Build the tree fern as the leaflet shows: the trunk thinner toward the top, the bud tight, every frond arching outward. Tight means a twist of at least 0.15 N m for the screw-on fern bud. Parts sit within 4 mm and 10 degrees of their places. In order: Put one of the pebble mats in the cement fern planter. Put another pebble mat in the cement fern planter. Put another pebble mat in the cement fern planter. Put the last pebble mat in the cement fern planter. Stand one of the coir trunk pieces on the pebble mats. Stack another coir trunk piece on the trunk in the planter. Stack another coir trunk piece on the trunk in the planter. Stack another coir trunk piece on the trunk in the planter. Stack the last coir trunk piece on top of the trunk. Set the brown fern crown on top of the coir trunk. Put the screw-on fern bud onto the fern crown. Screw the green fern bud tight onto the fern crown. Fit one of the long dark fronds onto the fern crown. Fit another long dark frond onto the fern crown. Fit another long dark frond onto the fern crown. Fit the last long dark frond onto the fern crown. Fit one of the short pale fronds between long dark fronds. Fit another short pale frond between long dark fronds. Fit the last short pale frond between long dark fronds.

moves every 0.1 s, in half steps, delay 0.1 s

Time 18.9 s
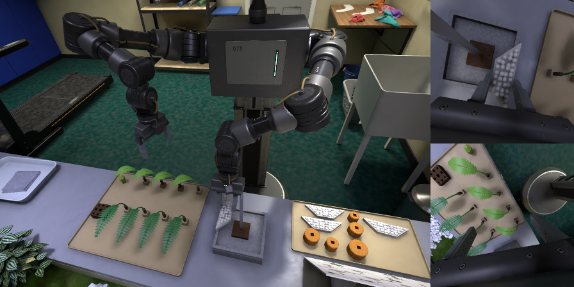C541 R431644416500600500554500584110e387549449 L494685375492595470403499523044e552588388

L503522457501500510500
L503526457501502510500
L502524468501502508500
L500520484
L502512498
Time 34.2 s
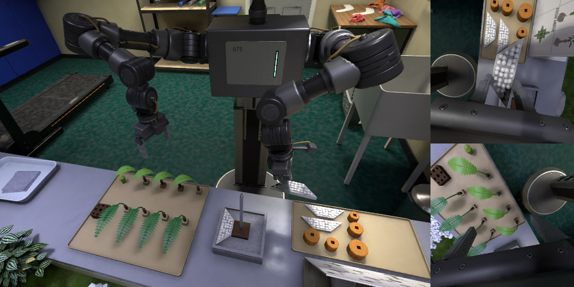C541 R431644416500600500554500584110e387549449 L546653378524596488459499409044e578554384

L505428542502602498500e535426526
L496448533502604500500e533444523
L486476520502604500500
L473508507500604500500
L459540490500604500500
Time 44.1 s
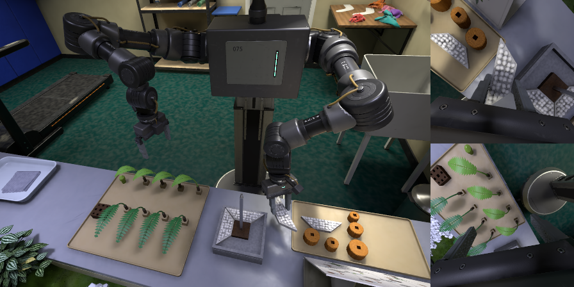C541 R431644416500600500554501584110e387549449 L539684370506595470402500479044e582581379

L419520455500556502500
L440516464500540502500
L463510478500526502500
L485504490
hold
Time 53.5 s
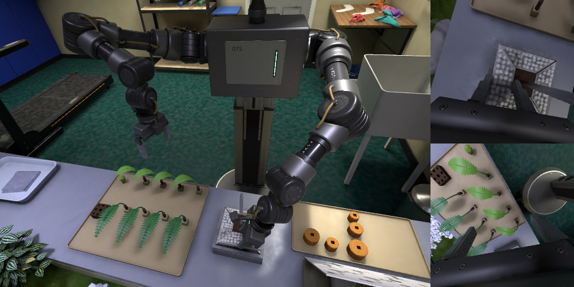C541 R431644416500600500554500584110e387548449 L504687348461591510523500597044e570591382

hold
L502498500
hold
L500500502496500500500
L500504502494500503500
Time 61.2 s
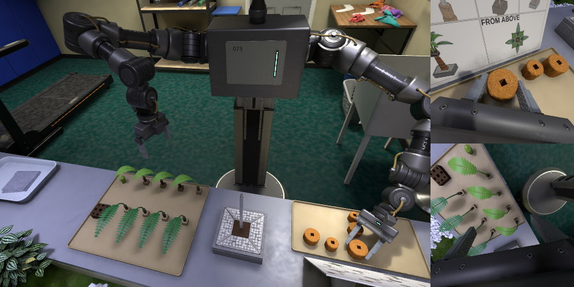C541 R431644416500600500554500584110e387548449 L601702343442566452436500577056e661609414

L467440512
L436434521
L414432528
L409432528
L409436530
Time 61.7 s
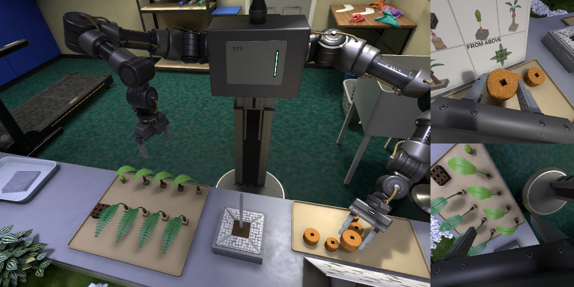C541 R431644416500600500554500584110e387548449 L589687347442566452436500577056e663600414

L409434530e485478477
L407434530e479478470
L409434530e474478467
L409436530e468478461
L409434530e463476458
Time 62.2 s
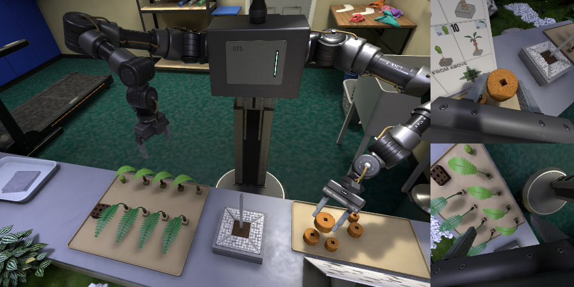C541 R431644416500600500554500584110e387548449 L568673354442566452436500577056e660596409

L409436530e450474451
L409434530e444470448
L409434530e433460443
L409434530
L409436530
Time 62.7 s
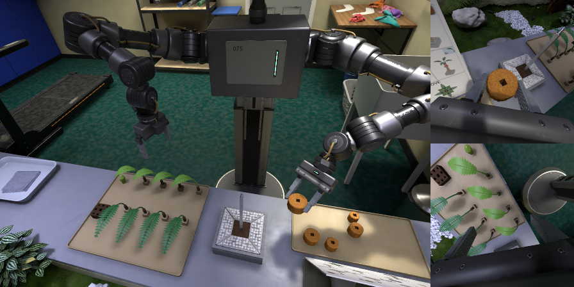C541 R431644416500600500554501584110e387548448 L544655362442565452436500577056e644587394

L409436530
L411436528
L414438528e389424458
L432452522e409432474
L454466517e434452485
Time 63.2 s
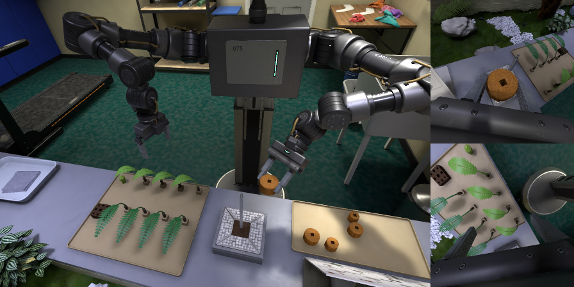C541 R431644416500600500554500584110e387548448 L522640368442565452436500577056e619571383

L477482511e465474494
Le486490498
hold
L500500500
hold
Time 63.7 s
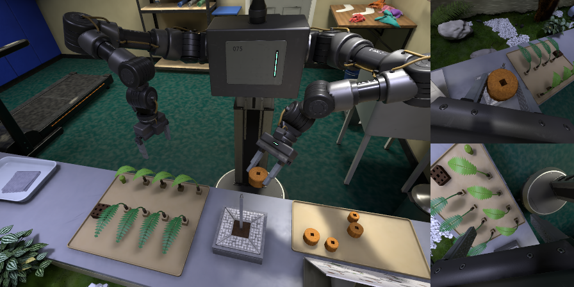C541 R432644416500600500554500584110e387548449 L518637370442566452436500577056e615568382

L489498491
L474500479
L456500463
L440500450
L443506454
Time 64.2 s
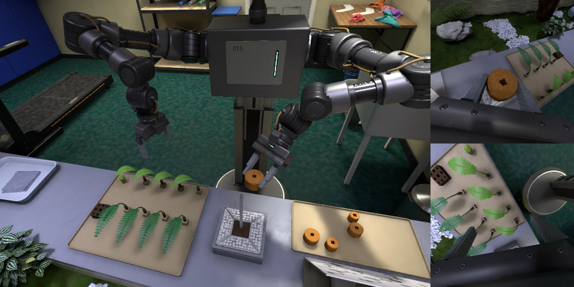C541 R431644416500600500554501584110e387548449 L512637365442566452436500577056e609569381

L460516468
L482526486
L496532496e494524497
L502540500e500530498
L502552502e502542498
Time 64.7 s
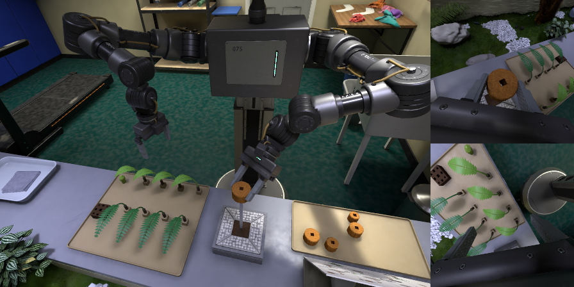C541 R431643416500600500554501584110e387548448 L505642359442566452436500577056e604575380

L500572500e502562500
L500590500e502576502
L502602500e503586506
L502606500e501584508
L500606500
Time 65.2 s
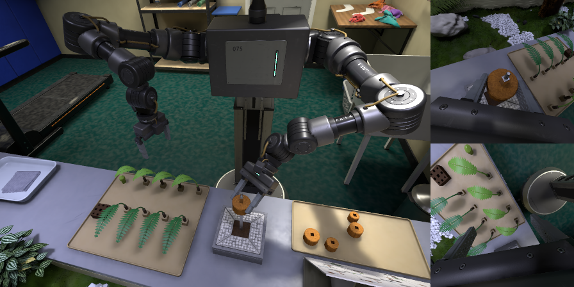C541 R431644416500600500554501584110e387548449 L505659359442566452436500577056e604588380

L500606502
L500600502
L500586500
L502568500
L502546502
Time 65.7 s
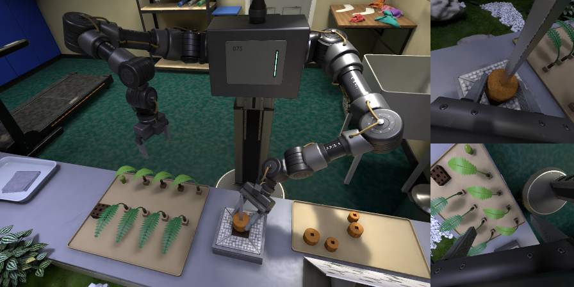C541 R431644416500600500554500584110e387548449 L505686359442566452436500577056e602610384

L500526502
hold
L500502500
hold
hold
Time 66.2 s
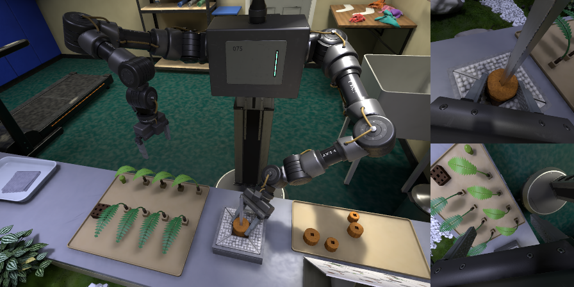C541 R431644416500600500554500584110e387548449 L505691360442565452436500577056e602612385

L500500500500500500510
hold
hold
hold
L509494507
L526484521
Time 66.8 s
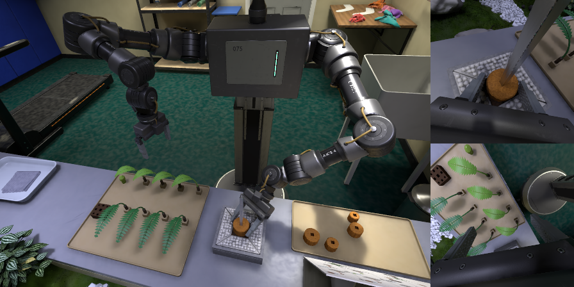C541 R431644416500600500554500584110e387548449 L505690360442565452436500577066e602612385

L543466529e544472497
L556446534500498500500
L572450518500492500500
L594478498500484500500
L612504478500476500500
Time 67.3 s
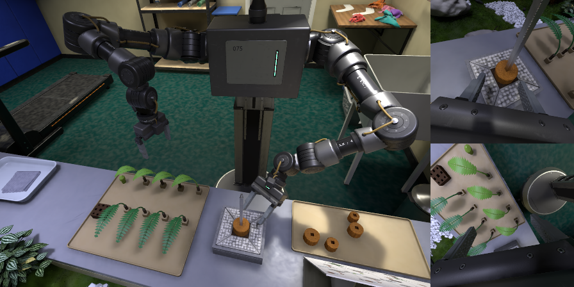C541 R431644416500600500554500584110e387548448 L518681365443565450434500575066e613606385

L620522473500474500500e586504531
L622526471500472500500
L620528473500472500500
L618526473500472500500
L618526473500474500500e567506541
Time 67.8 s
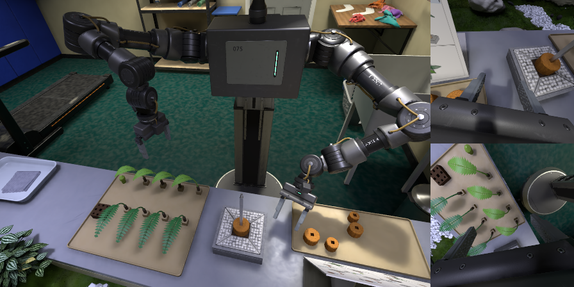C541 R431644416500600500554500584110e387548449 L550687358458566438417500556066e637607395

L602522477500478500500e554500534
L578518481500482500500e537502526
L549512489e522502516
hold
L504500500498498500500
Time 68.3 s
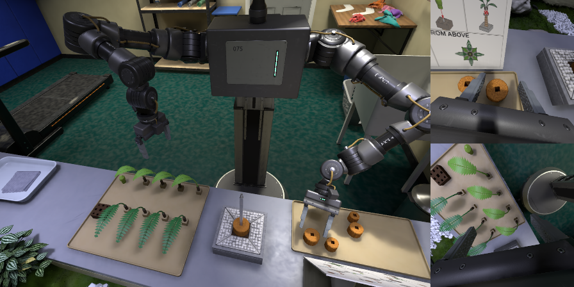C541 R431644416500600500554500584110e387548449 L567691354465566433411500546066e646607400

hold
hold
L502514500500500500497e503514508
L504528500e502530514
L504542500e498536514
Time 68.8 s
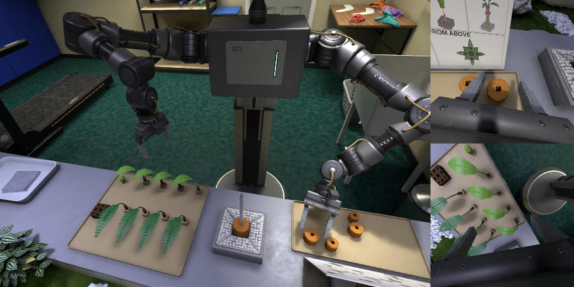C541 R431644416500600500554500584110e387548449 L567694354466565432411500545063e646611402

L502544500e491532507
L500540500e486528504
L500532502
L500516500500500500500
hold
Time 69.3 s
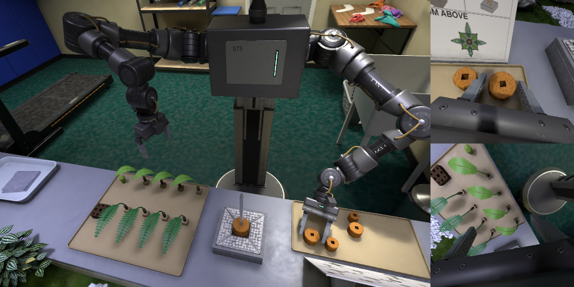C541 R431644416500600500554500584110e387548448 L567702354466565432411500545063e644617403

hold
hold
L500500500500500500460
L500500500500500500460
L500500500500500500460
L500500500500500500460
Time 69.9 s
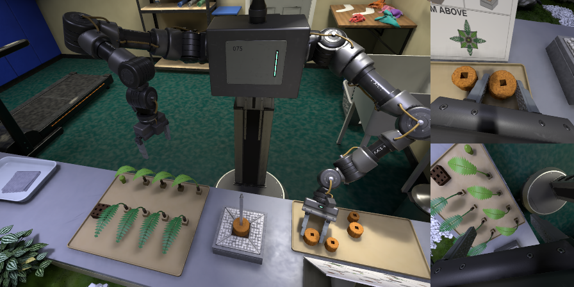C541 R431644416500600500554500584110e387548448 L567702354466565433411500545051e644617403

L500500500500500500490
L500500500500500500490
L498488500500500500490
L498466500
L484442504
L461428514500502500500
L438418521
